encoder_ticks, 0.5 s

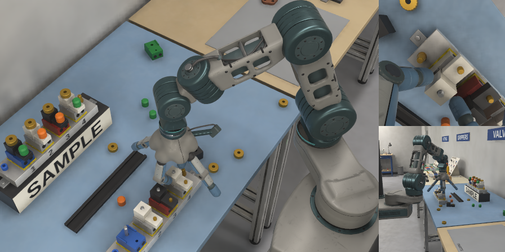R joints 37 -85 14 109 0 57 -43, 436 164 94, 0 0 -100, -1 100 0, 35, tips 0 -27 158, 119 0 143, 0 27 157, -119 0 143. Torso joints 576. Base. Camera -19 742 1149, 37 -52 -77, -82 -57 0
2475,1080,2211,3286,2053,2694,1556,35,0,-27,158,119,0,143,0,27,157,-119,0,143,576,0,0,2048

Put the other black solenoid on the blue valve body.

2548,1121,2156,3326,2052,2709,1555,40,0,-30,158,123,0,138,0,30,158,-124,0,138,576,0,0,2048
